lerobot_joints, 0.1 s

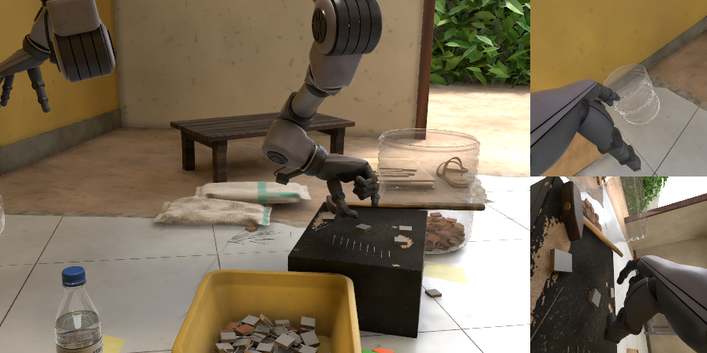R joints -37 3 95 124 84 -103, 31 -376 178, -51 -39 -76, 40 -90 19, 35, tips 16 12 113, 24 81 115, 5 43 74, -11 41 66, -27 37 59. L joints -4 -11 102 -44 -73 62, 435 303 364, 9 2 -100, -49 -87 -7, 96, tips 15 12 123, 26 -105 124, 5 -106 125, -16 -106 122, -40 -102 103. Torso joints 20. Base. Camera -1042 150 559, 93 -27 -26, -28 -96 0
{"right_j1.pos": -36.7, "right_j2.pos": 3.0, "right_j3.pos": 95.2, "right_j4.pos": 124.0, "right_j5.pos": 83.7, "right_j6.pos": -102.5, "right_grip.pos": 37, "right_thumb_x.pos": 15.5, "right_thumb_y.pos": 12.0, "right_thumb_z.pos": 113.4, "right_index_x.pos": 23.9, "right_index_y.pos": 81.3, "right_index_z.pos": 115.1, "right_middle_x.pos": 5.0, "right_middle_y.pos": 43.4, "right_middle_z.pos": 74.3, "right_ring_x.pos": -11.4, "right_ring_y.pos": 40.5, "right_ring_z.pos": 65.5, "right_little_x.pos": -27.0, "right_little_y.pos": 37.4, "right_little_z.pos": 59.2, "left_j1.pos": -3.6, "left_j2.pos": -11.0, "left_j3.pos": 101.6, "left_j4.pos": -44.4, "left_j5.pos": -73.4, "left_j6.pos": 62.1, "left_grip.pos": 100, "left_thumb_x.pos": 15.0, "left_thumb_y.pos": 12.0, "left_thumb_z.pos": 123.1, "left_index_x.pos": 25.9, "left_index_y.pos": -105.4, "left_index_z.pos": 124.4, "left_middle_x.pos": 5.0, "left_middle_y.pos": -106.2, "left_middle_z.pos": 125.3, "left_ring_x.pos": -16.1, "left_ring_y.pos": -106.3, "left_ring_z.pos": 121.7, "left_little_x.pos": -39.7, "left_little_y.pos": -102.0, "left_little_z.pos": 103.2, "t1.pos": 20.2, "forward.pos": 0.0, "left.pos": 0.0, "turn_left.pos": 0.0}

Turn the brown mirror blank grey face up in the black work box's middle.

{"right_j1.pos": -46.1, "right_j2.pos": 3.1, "right_j3.pos": 105.0, "right_j4.pos": 121.8, "right_j5.pos": 74.4, "right_j6.pos": -92.0, "right_grip.pos": 49, "right_thumb_x.pos": 15.5, "right_thumb_y.pos": 3.0, "right_thumb_z.pos": 123.4, "right_index_x.pos": 24.9, "right_index_y.pos": 88.3, "right_index_z.pos": 125.0, "right_middle_x.pos": 5.0, "right_middle_y.pos": 43.4, "right_middle_z.pos": 74.4, "right_ring_x.pos": -11.4, "right_ring_y.pos": 40.5, "right_ring_z.pos": 65.6, "right_little_x.pos": -27.0, "right_little_y.pos": 37.4, "right_little_z.pos": 59.3, "left_j1.pos": -3.6, "left_j2.pos": -11.0, "left_j3.pos": 101.6, "left_j4.pos": -44.5, "left_j5.pos": -73.3, "left_j6.pos": 62.1, "left_grip.pos": 100, "left_thumb_x.pos": 15.0, "left_thumb_y.pos": 12.0, "left_thumb_z.pos": 123.1, "left_index_x.pos": 25.9, "left_index_y.pos": -105.4, "left_index_z.pos": 124.4, "left_middle_x.pos": 5.0, "left_middle_y.pos": -106.2, "left_middle_z.pos": 125.3, "left_ring_x.pos": -16.1, "left_ring_y.pos": -106.3, "left_ring_z.pos": 121.7, "left_little_x.pos": -39.7, "left_little_y.pos": -102.0, "left_little_z.pos": 103.2, "t1.pos": 20.2, "forward.pos": 0.0, "left.pos": 0.0, "turn_left.pos": 0.0}
